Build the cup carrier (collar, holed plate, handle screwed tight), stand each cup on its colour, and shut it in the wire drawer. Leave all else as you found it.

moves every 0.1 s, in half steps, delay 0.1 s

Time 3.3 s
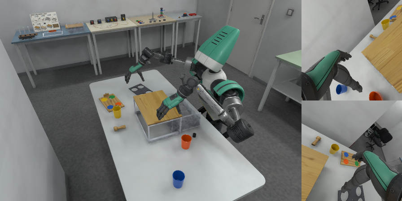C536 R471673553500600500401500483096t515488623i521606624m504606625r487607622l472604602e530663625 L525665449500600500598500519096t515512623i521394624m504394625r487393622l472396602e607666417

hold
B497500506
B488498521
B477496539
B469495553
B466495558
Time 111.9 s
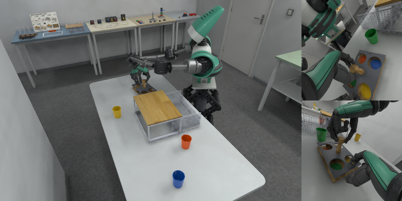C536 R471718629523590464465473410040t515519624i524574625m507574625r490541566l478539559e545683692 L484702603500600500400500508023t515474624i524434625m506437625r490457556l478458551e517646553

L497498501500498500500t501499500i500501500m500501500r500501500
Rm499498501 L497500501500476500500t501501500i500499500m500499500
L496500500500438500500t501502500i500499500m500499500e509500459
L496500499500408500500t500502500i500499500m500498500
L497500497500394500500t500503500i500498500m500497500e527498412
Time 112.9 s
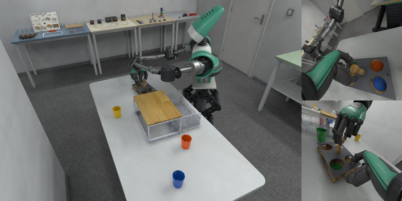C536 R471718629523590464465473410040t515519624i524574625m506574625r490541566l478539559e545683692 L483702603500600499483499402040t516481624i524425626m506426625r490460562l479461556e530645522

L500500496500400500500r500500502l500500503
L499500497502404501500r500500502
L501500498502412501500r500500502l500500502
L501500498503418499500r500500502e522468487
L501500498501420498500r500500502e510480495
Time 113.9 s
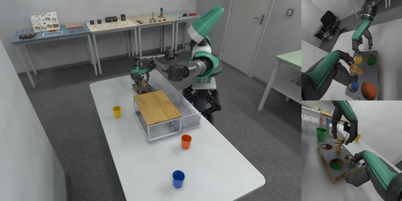C536 R471718629523590464465473410040t515519624i524574625m506574625r490541566l478539559e545684692 L484702602500600501600500491040t515481624i524425626m506426625r490460566l478461560e536637517

L500502500498392499500
Rm500498501 L500500500498392499500e448478594
L502500501498398499500
L502500501498432499500
L500502500497472497500
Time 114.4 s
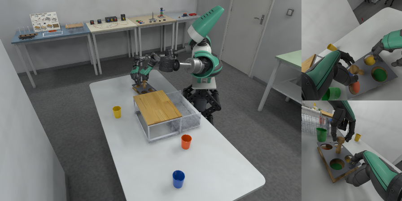C536 R471718629523590464465473410040t515519624i524574625m507575625r490541566l478539559e545684692 L484702602499600501578500563040t515481624i524425626m506426625r490460566l478461560e524633537

L498502499499494497500
hold
Rm499497501 L500500500t500497500i500504499m500502500
L502500501t500494500i500507499m500505500
hold
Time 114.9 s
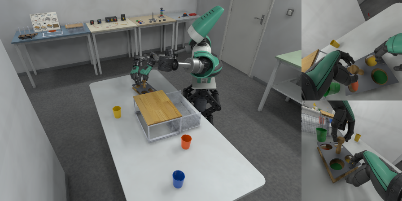C536 R471718629523590464465473410040t515519624i524574625m507574625r490541566l478539559e545684692 L484702602500600501576500565035t515478625i524429625m506428625r490460566l478461560e524633538

Lt500495500i500504500m500505500
L499502502500502500500t500496500i500504500m500505500
L499502502500504500500t500500499m500505500
L498500499498506499500t500501500i499499500m500505500
L498500499500508500500t501494499i499503499m500502499
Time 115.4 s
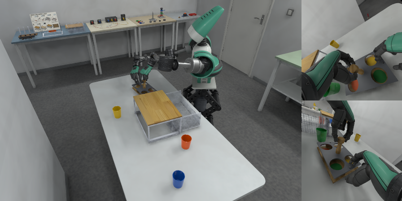C536 R471718629523590464465473410040t515519624i524574625m506574625r490541566l478539559e545684692 L484702602500600500578500562027t515476624i524432625m506435626r490460566l478461560e524633538

L498500499500512500500t502479495i498509498m500507497r500500498l501500498
L498500499500538500500t502473491i498513496m500510495r500500497
L497500501500566500500l501500497e528500444
L496500499500584500500t502475492i499513497m500511496r500500497
Rm499498500 L496500500500590500500r500500497l500500498e545508427
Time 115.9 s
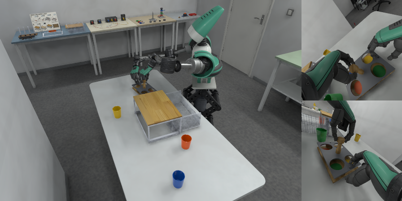C536 R471718629523590464465473410040t515519624i524574625m506574625r490541566l478539559e545683692 L484702602500600500597500524023t515472624i524433625m506435625r490460563l479461557e529634527

L497500501502574501500t502474491i498514496m500512495r500500497l500500498
L497500501502550501500t503470489i498515495m499513494r500500497l500500498
L497500501500536500500t503469488i497516495m499514494r500500497l500499498
L497500501500534500500l500499498
Rm499498501 L497500501500534500500t504469488r500499498l500499498
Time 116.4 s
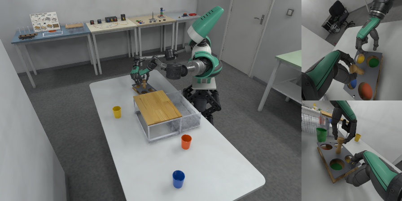C536 R471718629523590464465473410040t515519624i524574625m506575625r490541566l478539559e545684692 L484702602500600500596500472023t514472624i523433625m506436625r490460558l479460553e536637517

L497500501500534500500
L497500501500534500500
L497500501501534498500r499499499l500499499e511502489
L497500503501534498500
L497500503502534501500
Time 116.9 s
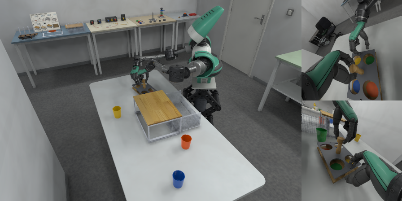C536 R471718629523590464465473410040t515519624i524574625m506574625r490541566l478539559e545683692 L484702602500600500583500444023t515472624i523433625m505436625r490459557l478458552e539638513

Rm500498501 L499500502500534500500t503469488r500498499l500500499
L497498501500534500500t504466486i498518494m500515493
L497500501500534500500t503472490i499515496m500512495
Rm499499501 L497500501500534500500t502476492i499513496m500510496
L497498501500534500500t503472490i498514496m500512495
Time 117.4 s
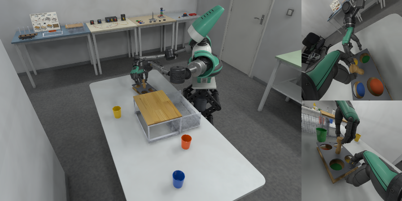C536 R471718629523590464465473410040t515519624i524574625m506574625r490541566l478539559e545683692 L483702602500600500564500423023t515473624i524433625m506436625r490457556l478458551e541640511

L499498504500534500500t502475492i498512496m500510496e496502505
L499500502500534500500
Rm500499502 L499500502500536500500t502474491i498513496m500511495
L499498502500536500500t503472490i498514496m500512495
Rm500500502 L499498502500534500500
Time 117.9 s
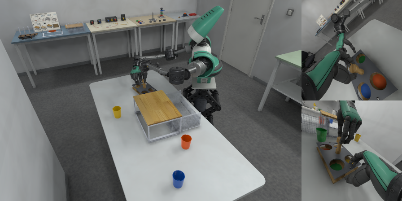C536 R471718629523590464465473410040t515519624i524574625m507574626r490541566l478539559e545684692 L483702602500600500533500406023t514472624i524433625m506436625r490457556l478458551e539642513

L499498502500534500500t502476491i498513496m500510495
Rm499500501 L499498502500534500500e486500514
L499498502500534500500
L499498502500536500500
Rm499500501 L499500502500536500500
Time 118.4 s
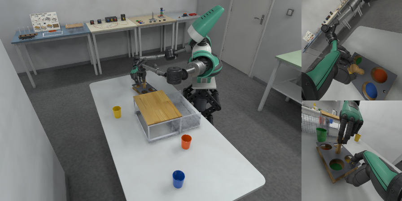C536 R471718629523590464465473410040t515519624i524574625m507574625r490541566l478539559e545683692 L483702603500600500502500400023t514473624i524433625m506436625r490457556l478458551e535644516

L499498502500534500500
L499498502500534500500t503474491m499511496
L499498502500534500500t503471489i497515495m499512494
L499498502500534500500t503467487i497517494m499514494
Rm498501501 L499498502500534500500t502466486i498518494
